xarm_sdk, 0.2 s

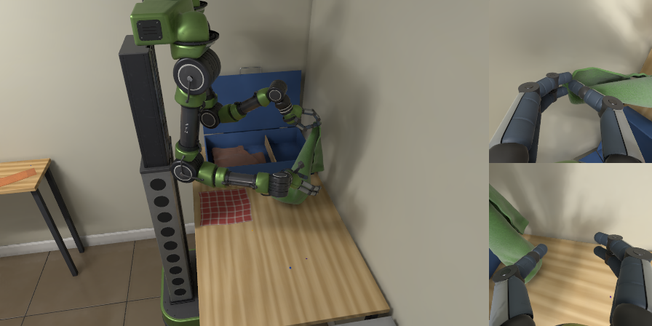R 498 -206 1069, 84 22 -50, 26 -97 0, 71, tips 0 -45 146, 12 43 147, -12 44 146. L 578 5 1225, 91 -13 -39, -40 -6 -91, 0, tips 0 5 142, 12 -6 145, -12 -8 145. Base. Camera 64 -1236 1963, 12 80 -59, 99 -16 -1
right.set_servo_cartesian([497.9, -206.4, 1068.9, 179.9, -59.8, 14.9])
right.set_gripper_position(479)
right.move_thumb(0.0, -44.7, 145.5)
right.move_index(11.5, 43.4, 146.5)
right.move_middle(-11.5, 43.5, 146.4)
left.set_servo_cartesian([578.2, 5.1, 1224.6, -113.0, -6.3, -95.3])
left.set_gripper_position(0)
left.move_thumb(0.0, 5.4, 141.9)
left.move_index(11.5, -6.3, 144.5)
left.move_middle(-11.5, -8.3, 144.9)
base.move(0.0, 0.0, 0.0)

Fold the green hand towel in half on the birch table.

right.set_servo_cartesian([498.0, -206.5, 1068.8, 179.9, -59.8, 14.9])
right.set_gripper_position(481)
right.move_thumb(0.0, -44.4, 145.5)
right.move_index(11.5, 43.7, 146.6)
right.move_middle(-11.5, 43.9, 146.4)
left.set_servo_cartesian([579.3, 6.6, 1256.1, -108.7, -5.2, -102.3])
left.move_thumb(0.0, -11.5, 132.6)
left.move_index(11.5, 7.8, 137.3)
left.move_middle(-11.5, 6.9, 137.4)
base.move(0.1, -0.2, 0.0)
